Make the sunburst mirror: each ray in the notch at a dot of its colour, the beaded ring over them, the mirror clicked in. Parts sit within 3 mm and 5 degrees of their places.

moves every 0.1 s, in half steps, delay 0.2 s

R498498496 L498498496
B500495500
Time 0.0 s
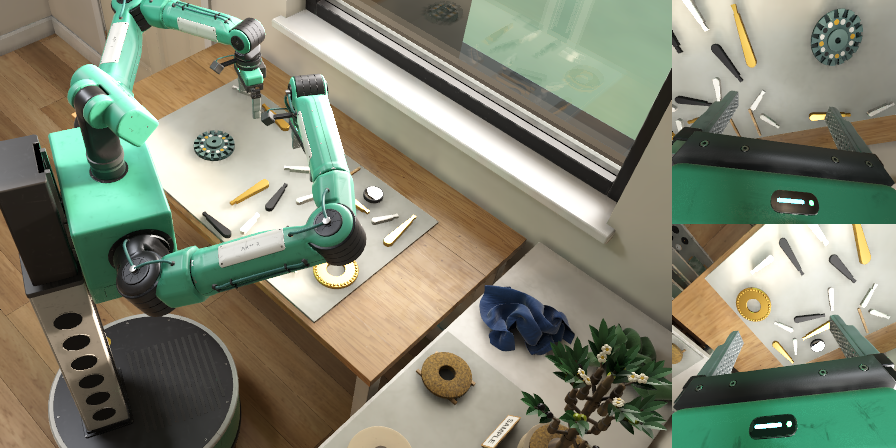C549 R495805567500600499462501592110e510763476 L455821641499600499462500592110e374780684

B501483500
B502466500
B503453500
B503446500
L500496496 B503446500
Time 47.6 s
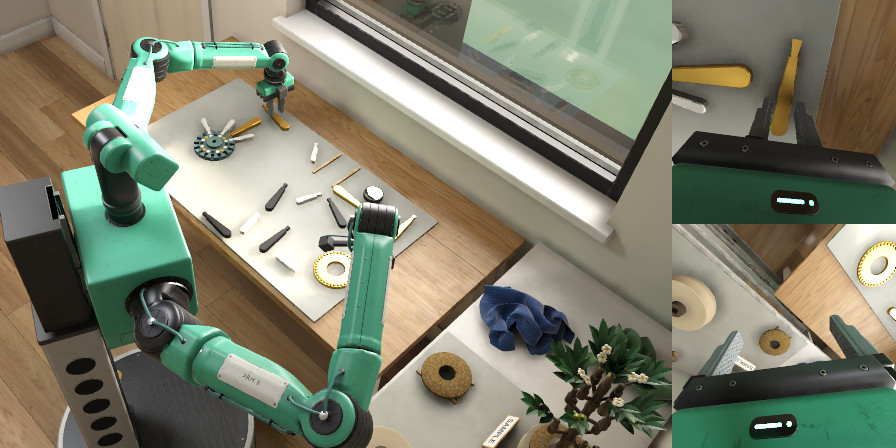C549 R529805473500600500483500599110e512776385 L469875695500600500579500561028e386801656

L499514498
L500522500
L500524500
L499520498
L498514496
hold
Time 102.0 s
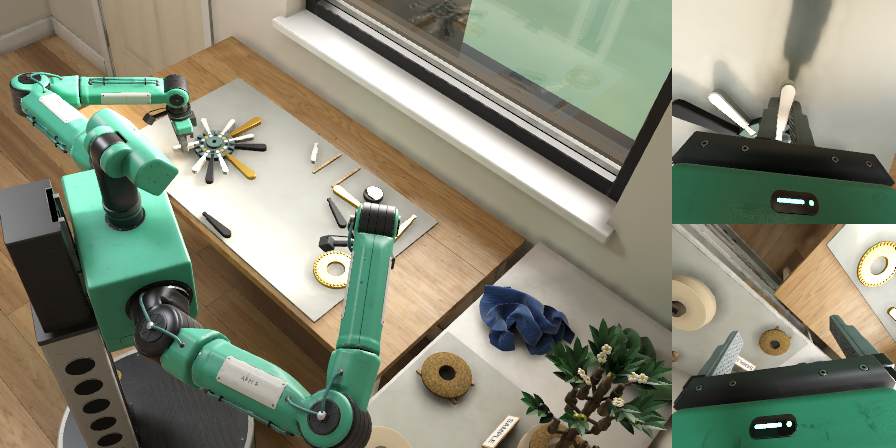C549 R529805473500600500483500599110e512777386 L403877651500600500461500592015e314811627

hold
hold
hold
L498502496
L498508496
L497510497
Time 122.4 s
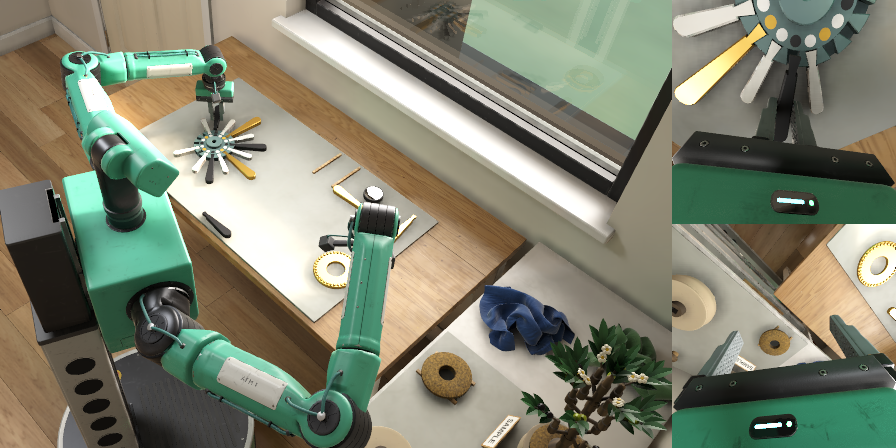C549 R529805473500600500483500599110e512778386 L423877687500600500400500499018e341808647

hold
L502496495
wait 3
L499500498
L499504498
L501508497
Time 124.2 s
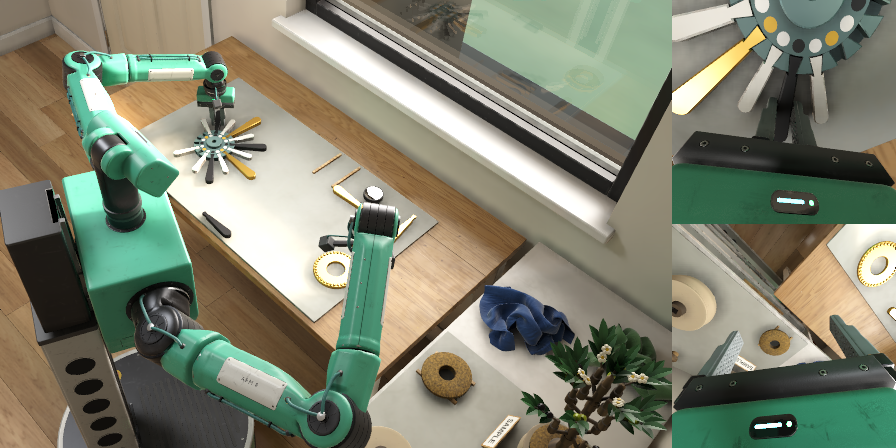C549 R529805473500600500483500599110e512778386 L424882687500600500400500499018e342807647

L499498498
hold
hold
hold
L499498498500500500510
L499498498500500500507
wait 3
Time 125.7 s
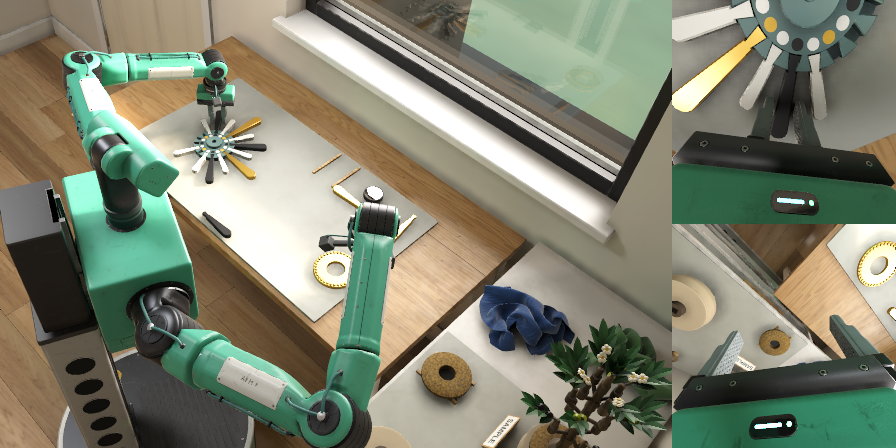C549 R529805473500600500483500599110e512778386 L424879687500600500400500500025e342807647

L551458447500504500500
L571474428500504500500
L586486412500506500500
L595494402500506500500
L598498399500506500500
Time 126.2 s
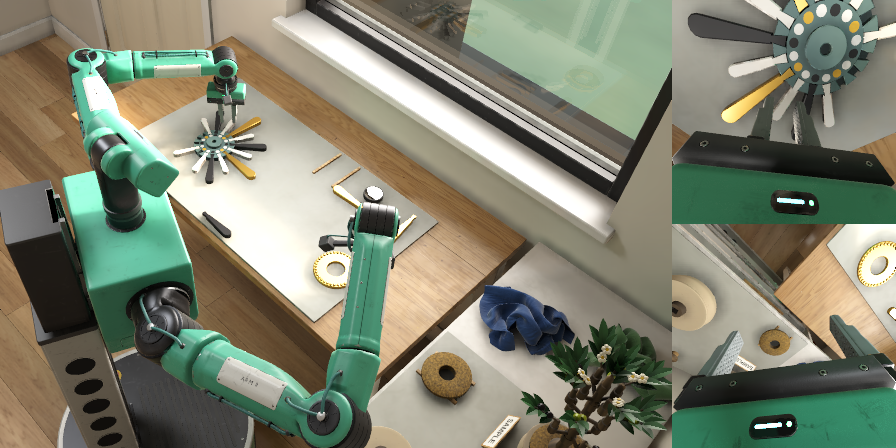C549 R529805473500600500483500599110e512778386 L436869675500600500400500503025e346807649

L599498398499508498500e592486525
L598498399499508498500e599484522
L597498401500506500500e606484519
L597498401500506500500e613484514
L597496401499506498500
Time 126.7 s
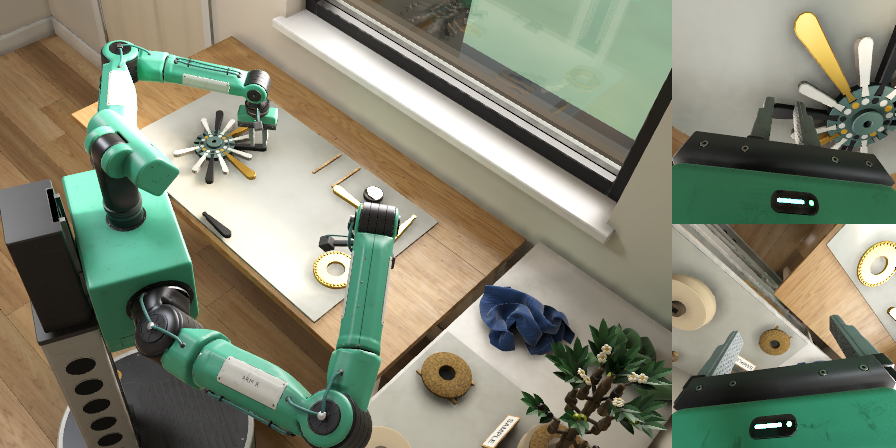C549 R529805473500600500483500599110e512777386 L461869648500600500400500509025e367803655

L598496399499508498500
L597498401500508500500
L595498402500506500500e632492482
L597498401499506498500e628490473
L597498401499506498500e626492465
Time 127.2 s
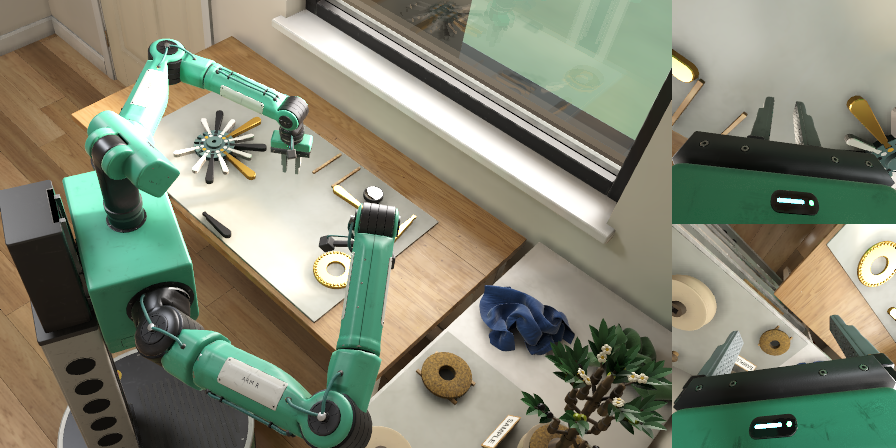C549 R529805473500600500483500599110e511777386 L489869620499600501401499515025e405800654

L597498401499508498500e627498456
L597496401499508498500e622500449
L597500401499506498500e618504440
L594500405500506500500e614504431
L586502412500506500500e599508431
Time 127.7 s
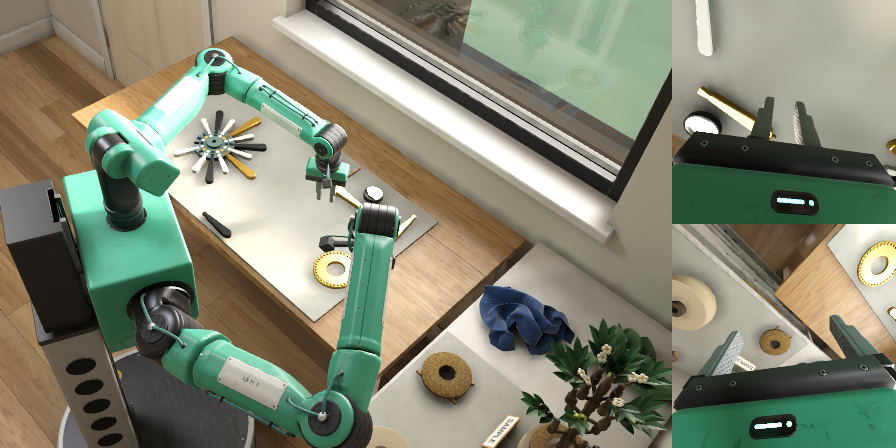C549 R529805473500600500483500599110e511777386 L515869594500600500402499521025e437799641

L571510428499506498500e578514440
L551524447499504498500e559518450
L529526472
L510520489
L502508499
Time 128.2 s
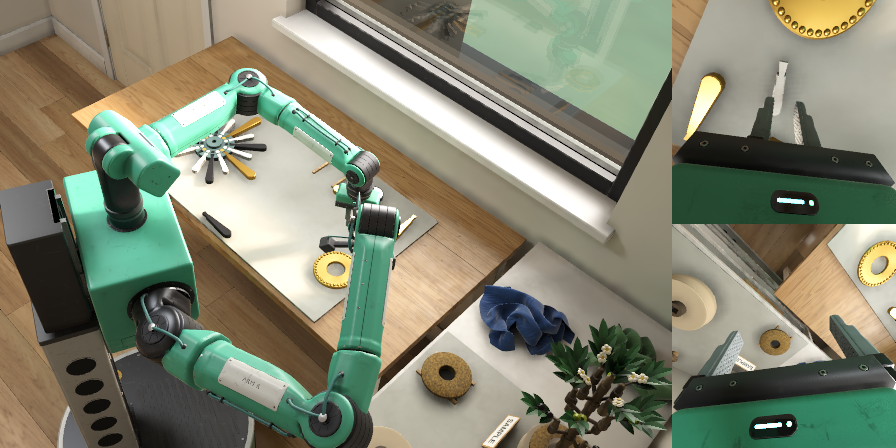C549 R530805473500600500483500599110e511778386 L531874577499600500403499525025e456802627

hold
L496500502
hold
L498500501
L499506503500502500500
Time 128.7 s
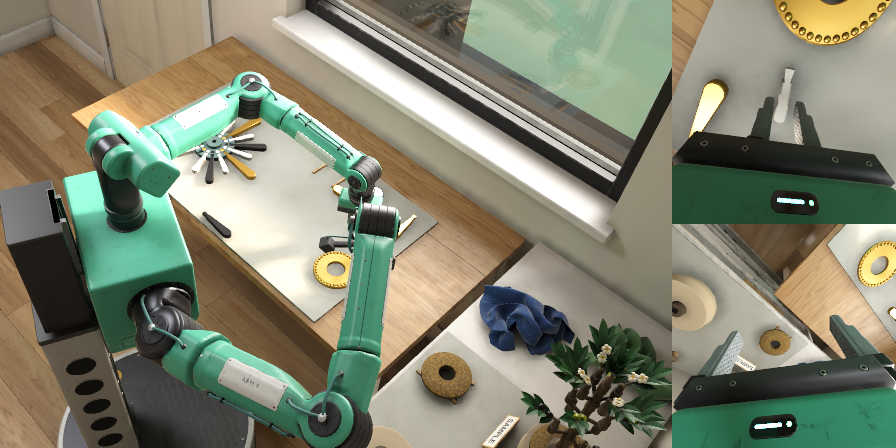C549 R530805473500600500483500599110e511777386 L532875576499600500403499525025e456802627

L499514503
L499524503
L501526502
L498522501
L498512501
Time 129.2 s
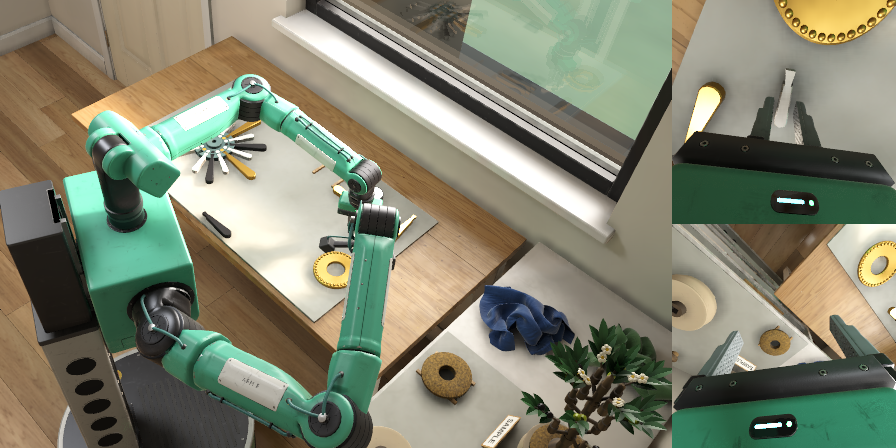C549 R530805473500600500483500599110e511777386 L532880577499600500403499526025e456805626

hold
L498500501
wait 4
L496498502
L494498502
hold
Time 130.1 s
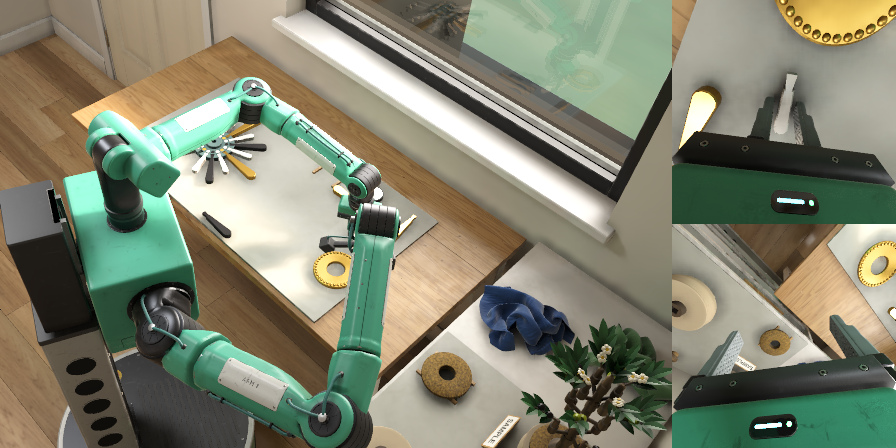C549 R530805473500600500483500599110e511777386 L532882577499600500403499526025e457806626

hold
L498498501
L498498501500500500484
hold
hold
hold
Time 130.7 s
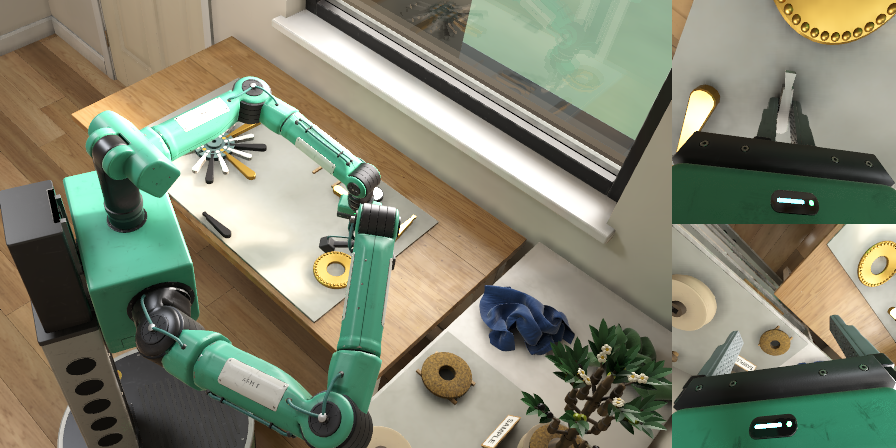C549 R530805473500600500483500599110e511777386 L532882577499600500403499526015e456806626

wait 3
L498496501
L498492501
L498482501
L498470501
L489458505499498498500
L476448515499494498500e481468517
L453454532500486500500
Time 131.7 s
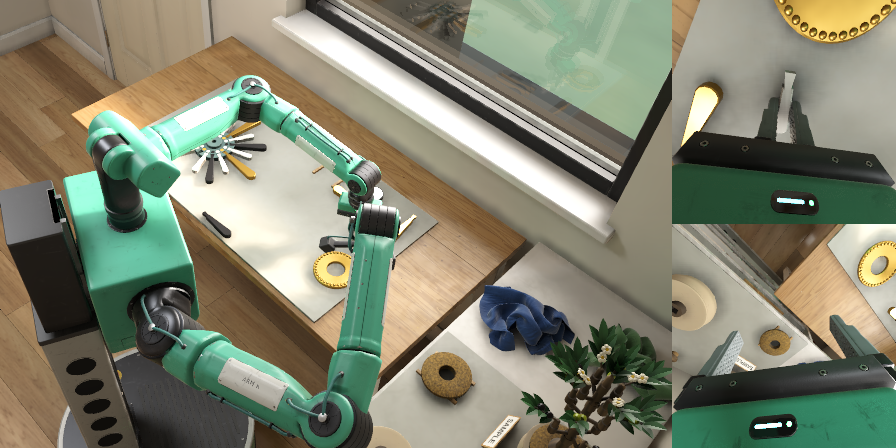C549 R530805473500600500483500599110e511777386 L532877577499600500403499526015e455804628

L429468548500478500500
L409484561498472501500
L400492570498468501500
L390498574501466502500e394498562
L389500575501466502500e387498556
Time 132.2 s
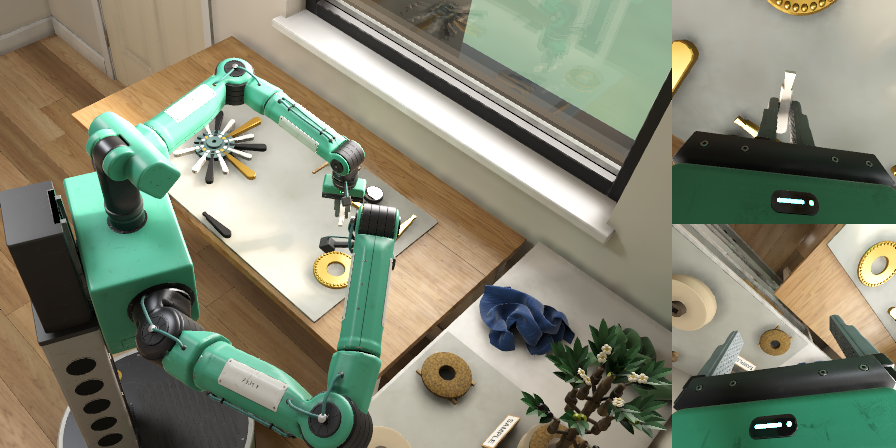C549 R530805473500600500483500599110e511778386 L516869588500600500400500509015e437799641

L392500573501466502500e384498548
L390500574498466501500e376506541
L390500574498466501500e372504532
L390500574501466502500
L392498573501466502500
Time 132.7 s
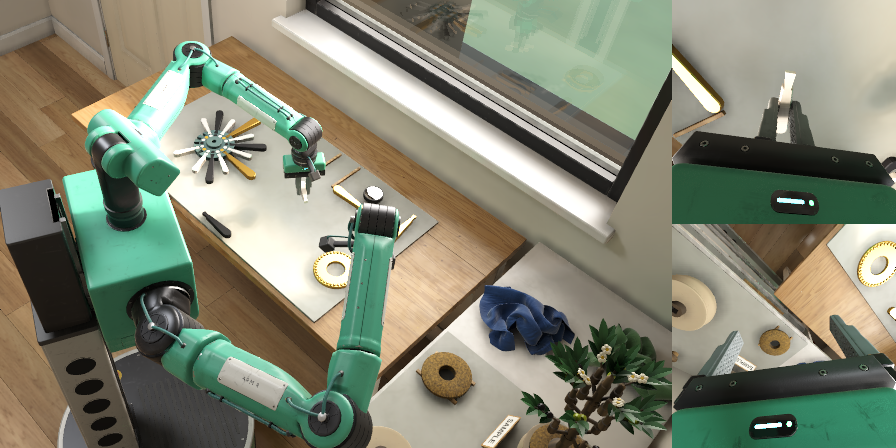C549 R529805473500600500483500599110e511778386 L488869608500600499402500478015e405799654

L390496574500466500500
L390498574500466500500
L392498573501466502500
L392500573501466502500
L392498573501466502500
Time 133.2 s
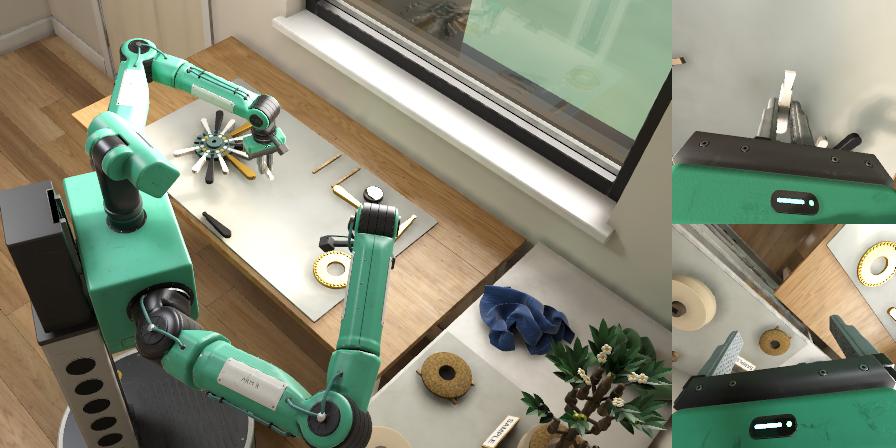C549 R529805473500600500483500599110e511778386 L463869626501600500412500452015e376803656

L392498573500466500500
L390498574500466500500
L391500571501466502500
L392498573501466502500e411518447
L394500572500466500500e415518445
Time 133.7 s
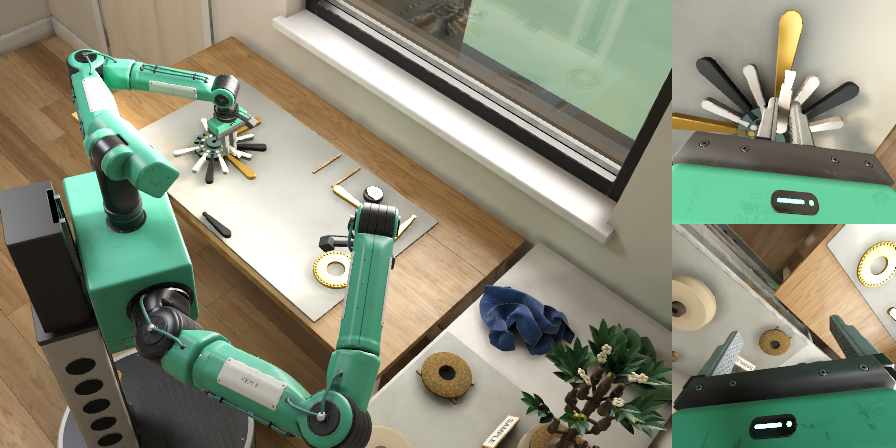C549 R529805473500600500483500599110e512778386 L432869648500600499433500426015e337808645

L397502569500468500500e429518448
L408514560501472502500e447512458
L429526548503478501500e465508469
L454532531503486501500
L478526514500492500500
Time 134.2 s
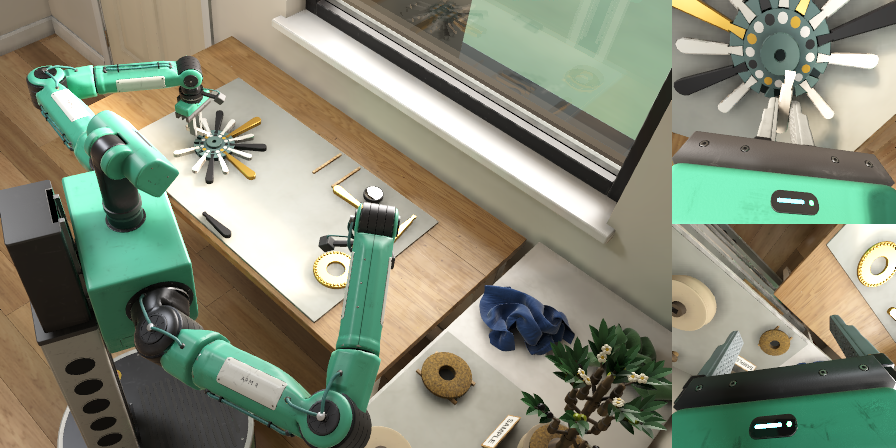C549 R529805473500600500483500599110e512778386 L407871666500600499457499410015e320812632

L493516503
L497506499
hold
hold
hold
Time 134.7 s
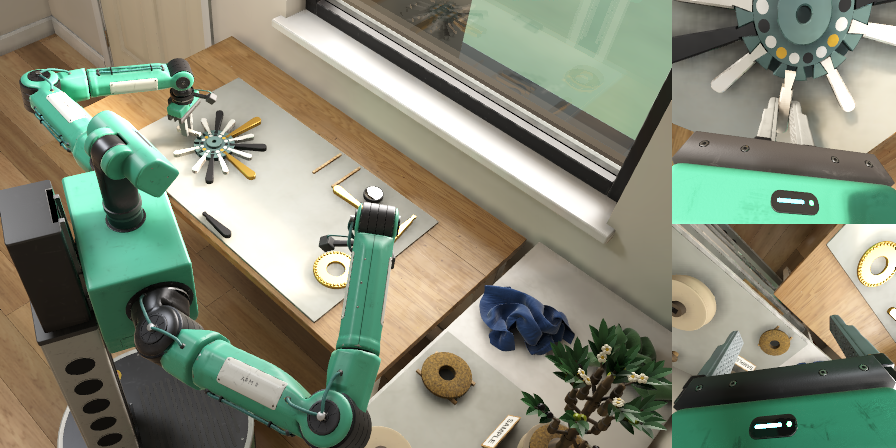C549 R529805473500600500483500599110e512778386 L403877669500600499462499408015e319812631

hold
hold
L502496495
hold
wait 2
L499500498
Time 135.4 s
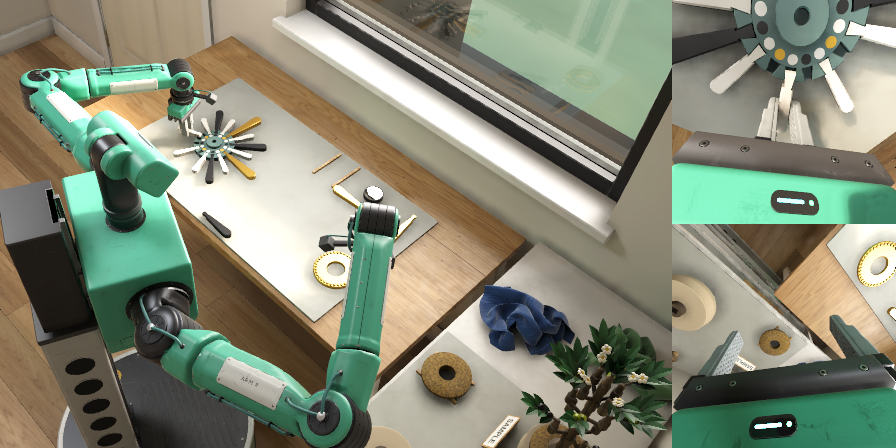C549 R529805473500600500483500599110e512778386 L403876668500600499461499408015e319812631

L499504498502502499500
L499508498502504499500
L499510498500504500500
L499510498
L499510498
L499510498
